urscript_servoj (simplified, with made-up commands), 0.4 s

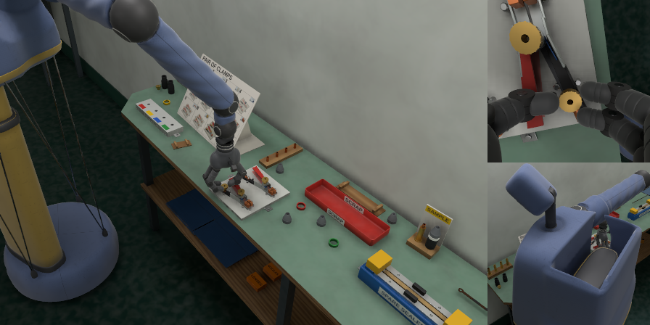R joints 74 107 -127 94 -39 1 -67, 175 -901 36, -1 0 -100, -80 60 1, 19, tips 0 -21 159, 15 20 160, -15 20 160. Torso joints 911. Base. Camera -876 -1595 1163, 67 40 -63, 52 -85 2
servoj([1.2996, 1.8669, -2.2082, 1.6345, -0.6778, 0.0151, -1.1776])
rq_move(223)
set_thumb([0.000, -0.021, 0.159])
set_index([0.015, 0.020, 0.160])
set_middle([-0.015, 0.020, 0.160])
set_torso([0.911])
set_base([0.000, 0.000, 0.0000])

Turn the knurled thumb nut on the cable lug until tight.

servoj([1.1597, 1.8446, -2.1356, 1.6432, -0.6021, 0.0394, -1.9438])
set_thumb([0.000, -0.022, 0.159])
set_index([0.015, 0.021, 0.160])
set_middle([-0.015, 0.019, 0.160])
set_base([0.000, 0.000, -0.0004])
